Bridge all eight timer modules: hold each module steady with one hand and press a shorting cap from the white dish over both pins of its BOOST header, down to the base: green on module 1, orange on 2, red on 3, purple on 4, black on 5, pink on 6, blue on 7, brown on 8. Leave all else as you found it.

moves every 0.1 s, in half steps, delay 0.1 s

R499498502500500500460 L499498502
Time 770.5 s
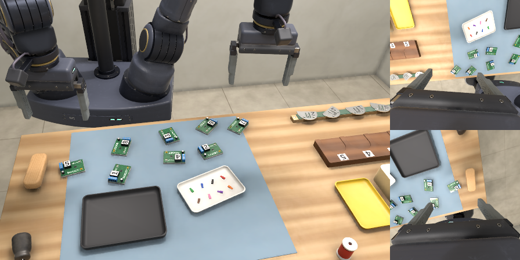C543 R432627390500600500400500499110e389555455 L540615410500600500400500499110e510554483

R519504496497496498460
R553514489489490495460
R584522481483486494500
R603526477480486494460
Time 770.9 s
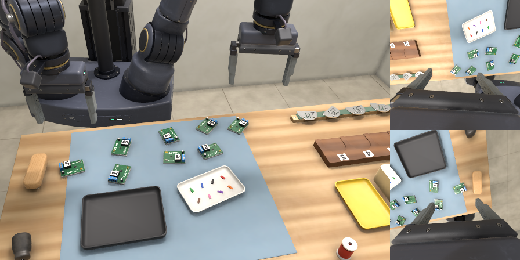C543 R443630388503600493400502493086e394557453 L540615410500600500400500499110e510554483

R616530475480486494500
R617530474483486494500
R615530474483486494500
R616532472482486495500
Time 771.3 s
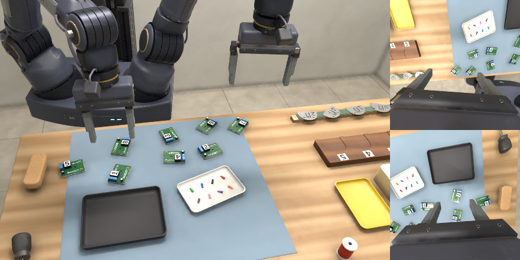C543 R465636383507598483402504483070e406562449 L540615410500600500400500499110e510554483

R616532472482486495500
R616532472480486494500
R616534472480486494500
R615534474481486497500
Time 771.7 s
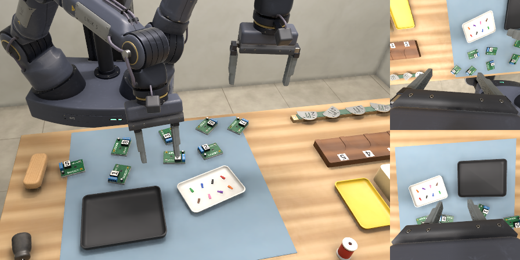C543 R491643376513595470404504473060e423573445 L540615410500600500400500499110e510554483

R610534474481488497500
R599532476481488497500
R576526482483488496500
R550520489487492499500
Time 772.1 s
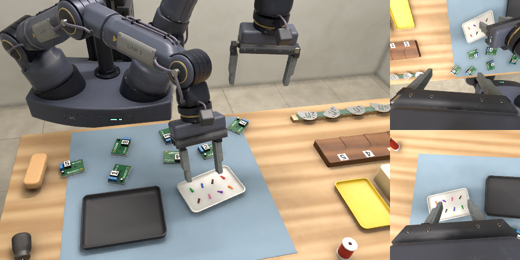C543 R515651371518589459407501462060e441597442 L540615410500600500400500499110e510554483

R523510494491496499500
R508504498
hold
hold
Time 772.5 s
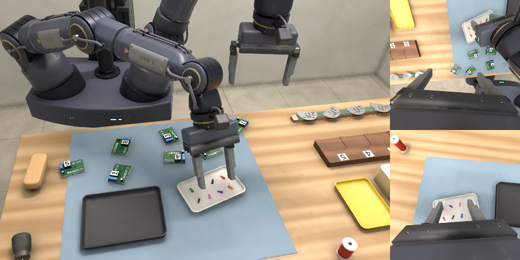C543 R519653370519588456408500461060e444602441 L540615410500600500400500499110e510554483

hold
hold
R496498502 L498498503
R495496504 L495496504
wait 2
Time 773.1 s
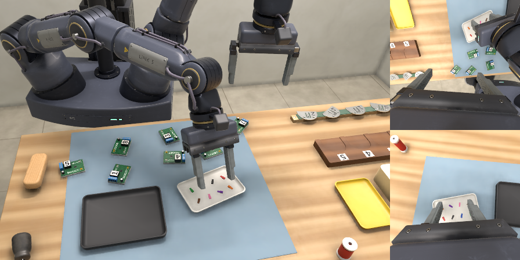C543 R518653370519588456408500461060e443601442 L540614411500600500400500499110e510554483

hold
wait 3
R478502505502490501460 L489500498501512503460
R458508506503482502460 L478500493500526507460
R442516508506478502460 L462502485499538509460
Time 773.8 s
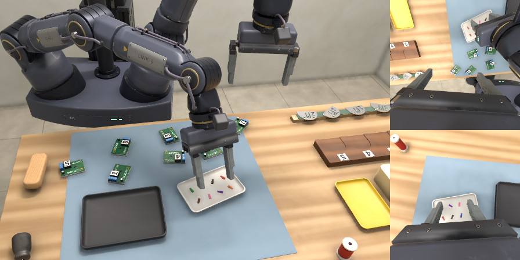C543 R515654370520588457410499456060e439594442 L539615410498600500400498505110e510554482

R444528509506478502500 L454504479498542511500
R462526507503484502464 L459504483499534509460
R484520506503492502500 L472502489498522506460
R493512503 L486500496498512503460
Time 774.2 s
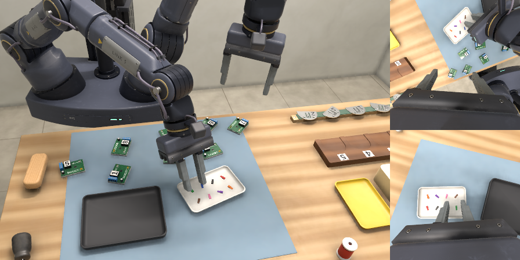C543 R507658371524590463416500445020e433586440 L531616406492600501405492530077e511555480

L494498501499504502460
L496498502500500500465
hold
L499498502
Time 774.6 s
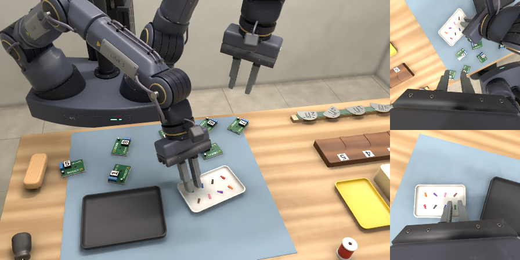C543 R506660371524590464417500444013e432587439 L529616405491600501407491535020e511555480

hold
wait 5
R498508503
R498516503498498499487
R499516502
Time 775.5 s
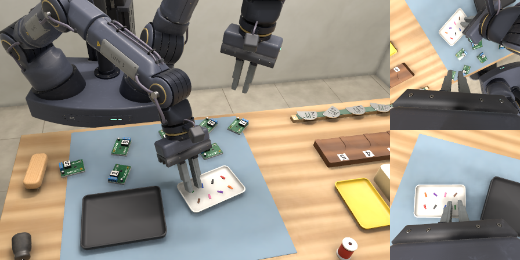C543 R506661371524590464417500444013e432587439 L530616405491600501407491535014e511555480

R499508502
R499504502
hold
hold
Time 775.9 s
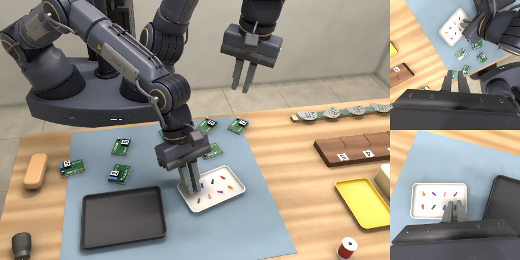C543 R506663371525590464417500444004e433588439 L530616405491600501407491535014e511555480

hold
hold
R498488503
R496474502502502497500 L494498501499502502500
R494458506511518483500 L488500497498512503500
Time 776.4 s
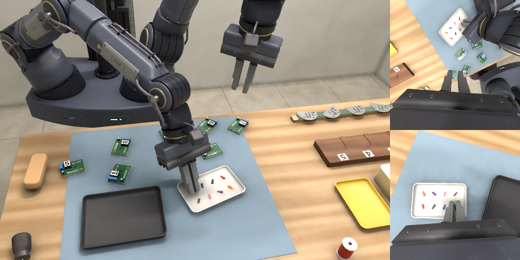C543 R506661372525590464417501444004e432586439 L529616405490600501407491535014e511555480

R487450508523536468500 L477504492497524505500
R477452516535550454500 L459512486497534508500
R470462521546560447500 L446516480495540511500
R468470524555562445500 L440520475494542513500
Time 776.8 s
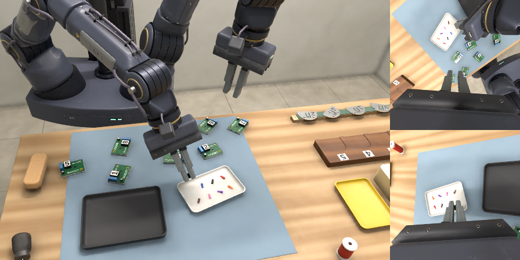C543 R502652374543587475410539481004e420577438 L522619402484599501418486556014e512555477

R465478525558560447500 L438522474492542512500
R464482527564558449500 L432524473492542512500
R466486526568554454500 L433526475491542511500
R465490525573552457500 L431528474490542512500
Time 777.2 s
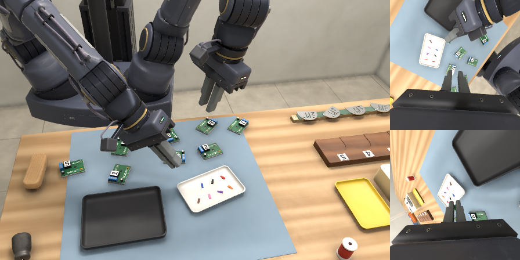C543 R495648380566575489436563544004e401572432 L508624396476597502442484580014e513557472

R464492527577548459500 L434530474489542514500
R464494527580544461500 L429534473487542513500
R468496524581540464500 L431536477488540511500
R471496522581534467500 L435538479488538511500
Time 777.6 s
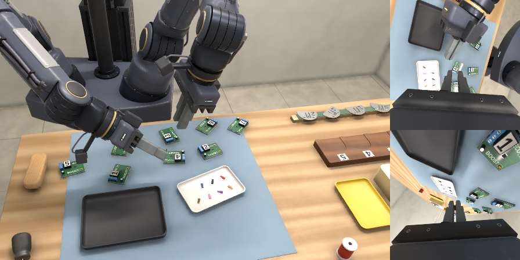C543 R487647385584555502475534591004e384575424 L493632390468595503472488595014e513559464

R476498518572526473500 L446540484488532511500
R484498514554516480500 L461536491490524508500
R493498507532508487500 L478526498494514506500
R497500505518504495500e500506496 L487514501496506502500
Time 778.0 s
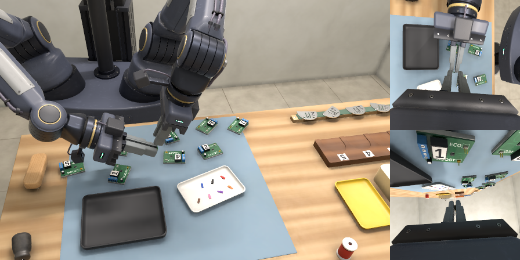C543 R484647387591539509491498600004e377580420 L484639387463593503490493599014e514561460

hold
R499498502
L499498502500500500500
hold
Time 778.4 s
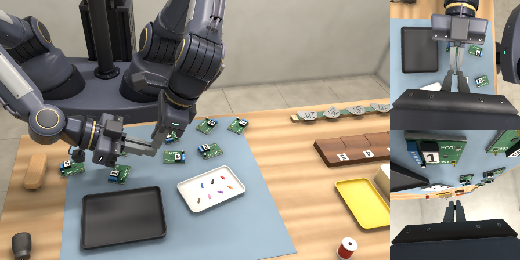C543 R484647387592538510492493599004e377581420 L484640387463593503491494599014e514561459

hold
hold
R501500503
hold
R499498502
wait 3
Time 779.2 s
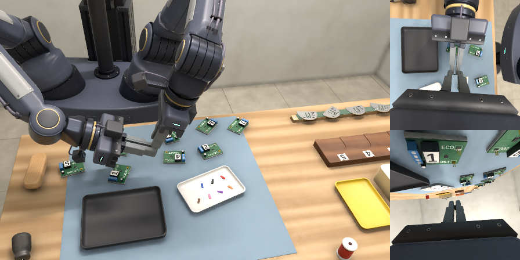C543 R484647387592538510492493599004e377581419 L484640387462593503491494599014e514561459

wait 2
L496508502
L493516503500500500487
L493514503
hold
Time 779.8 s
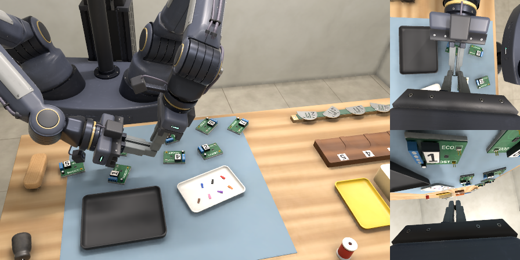C543 R484647387592538510492493599004e377581419 L483643387462593503491493599014e514561459

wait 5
R499498502500500500510
R499498502500500500509
hold
hold
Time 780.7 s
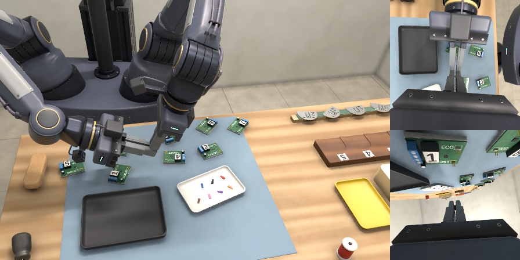C543 R484647387592538511491493599004e377581419 L483643387462593503491494599003e514561458

hold
R499500502
R494498501500500500540 L500494500
R486494500500500500540 L504486500
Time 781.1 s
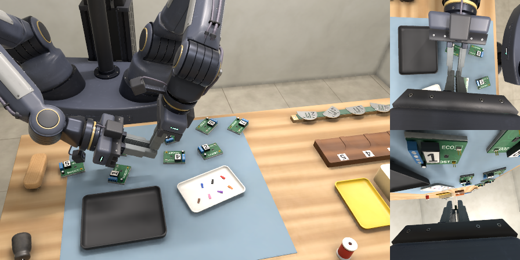C543 R484647387592538511491493599013e377581419 L483643387462593503491493599003e514561458

R465488499498502506540 L502480501500504500500
R442486498499506521540 L493480503497510501500
R426494497499512538540 L473494504495516504500
R414510497498518554540 L452514504494522506500
